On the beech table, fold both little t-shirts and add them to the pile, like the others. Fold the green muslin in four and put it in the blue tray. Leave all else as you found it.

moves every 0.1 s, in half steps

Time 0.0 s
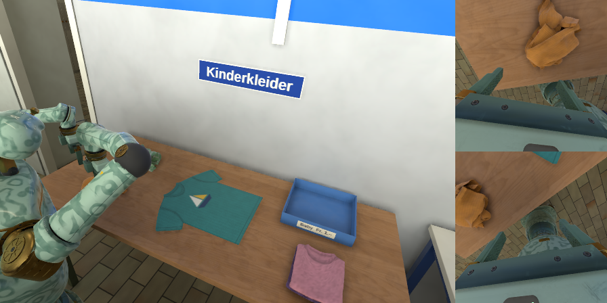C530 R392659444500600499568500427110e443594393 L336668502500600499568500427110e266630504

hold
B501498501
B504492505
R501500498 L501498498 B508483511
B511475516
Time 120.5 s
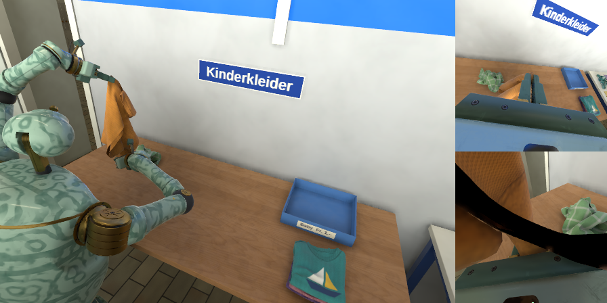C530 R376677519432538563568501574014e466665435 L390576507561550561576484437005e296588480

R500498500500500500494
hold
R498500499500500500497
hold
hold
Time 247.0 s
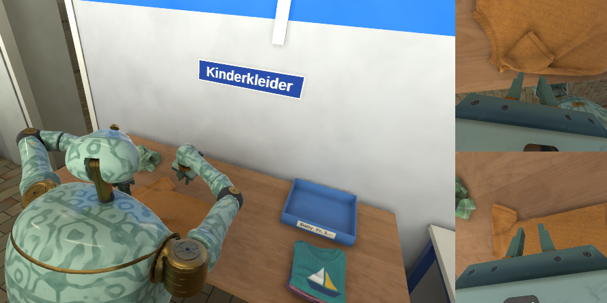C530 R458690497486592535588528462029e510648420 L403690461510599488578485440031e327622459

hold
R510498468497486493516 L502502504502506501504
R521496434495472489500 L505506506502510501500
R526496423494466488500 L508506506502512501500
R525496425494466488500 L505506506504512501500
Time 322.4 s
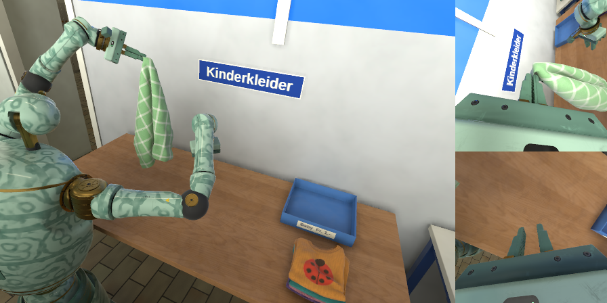C530 R485650475500597526596492528025e481634398 L424552505587539530475587459002e323578495

hold
hold
hold
hold
hold
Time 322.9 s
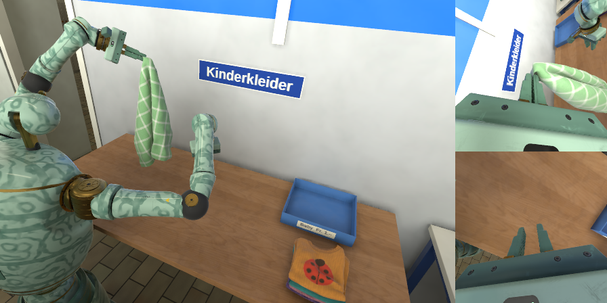C530 R485650475500597526596492528025e481634398 L424552505587539530475587459002e323578495

hold
hold
hold
hold
hold
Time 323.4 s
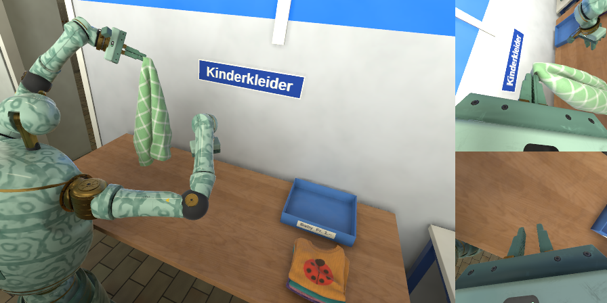C530 R485650475500597526596492528025e481634398 L424552505587539530475587459002e323578495

hold
hold
hold
hold
hold
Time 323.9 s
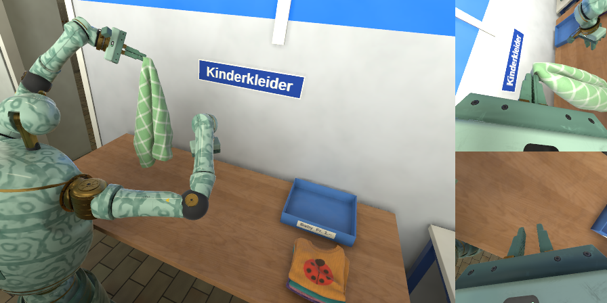C530 R485650475500597526596492528025e481634398 L424552505587539530475587459002e323578495

hold
hold
hold
hold
hold
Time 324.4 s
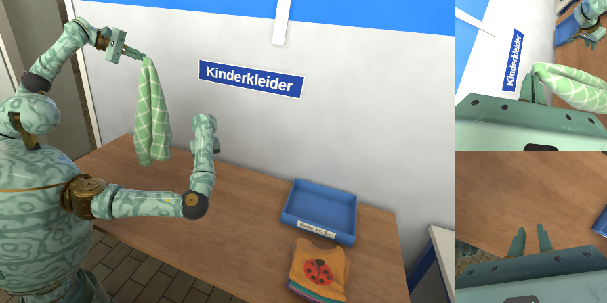C530 R485650475500597526596492528025e481634398 L424552505587539530475587459002e323578495

hold
hold
hold
hold
hold
hold
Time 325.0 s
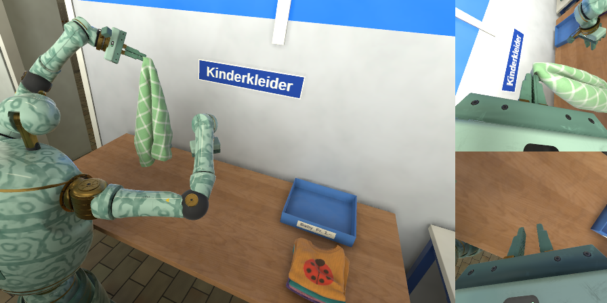C530 R485650475500597526596492528025e481634398 L424552505587539530475587459002e323578495

hold
hold
hold
hold
hold
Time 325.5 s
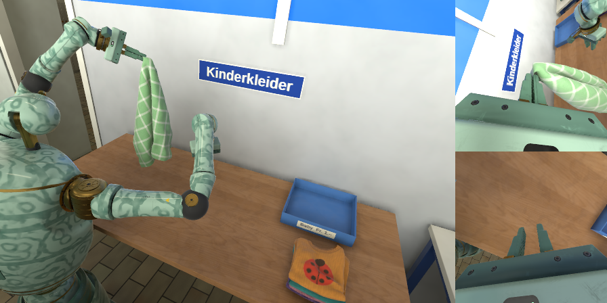C530 R485650475500597526596492528025e481634398 L424552505587539530475587459002e323578495

hold
hold
hold
hold
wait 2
L452508520
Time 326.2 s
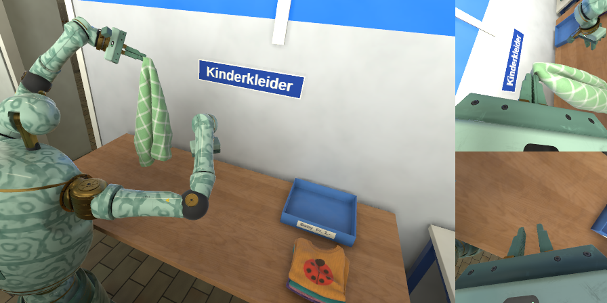C530 R485650475500597526596492528025e481634398 L424552505587539530475587459002e323578495

L427520532
L521544490e505510511
L625556443e591506453
L536504479e519496486
L397448543e418492534
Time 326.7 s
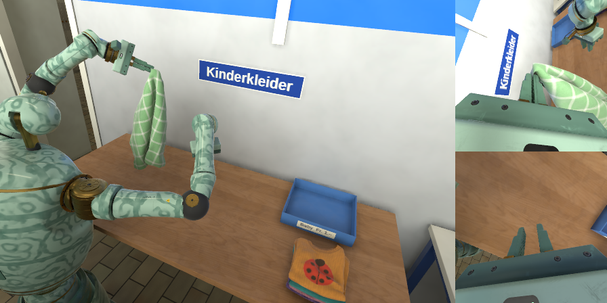C530 R487651475500596526596493528025e481634398 L430560503586540531474587459002e322580497

L450482519e478498511
L593544457e582510462
L557516474e529502486
L416450537e427490528
L405438539
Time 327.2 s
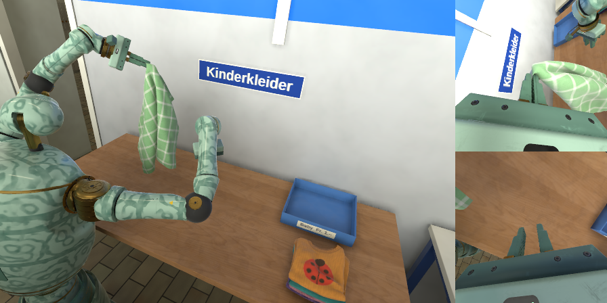C530 R487651474500596526596493528025e482634398 L423556506586540531474588459002e317579499

L505472493
L565498470502500501500
L544502479
hold
hold
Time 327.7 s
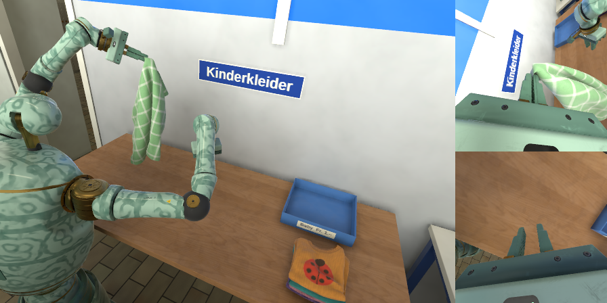C530 R486650475500597526596492528025e482634398 L426553504587540530474588459002e323578494

hold
L508502496
hold
hold
L493498500
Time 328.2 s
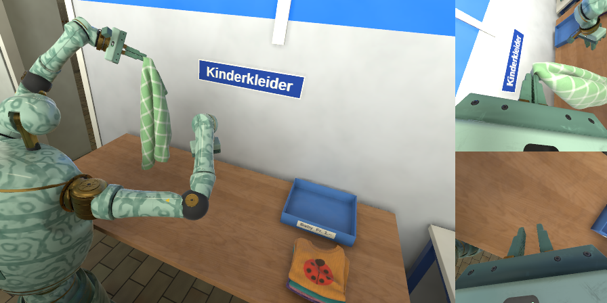C530 R485650475500597526596492528025e482634398 L424552505587539530475588459002e323578495

L496498499
L497498501
hold
hold
hold
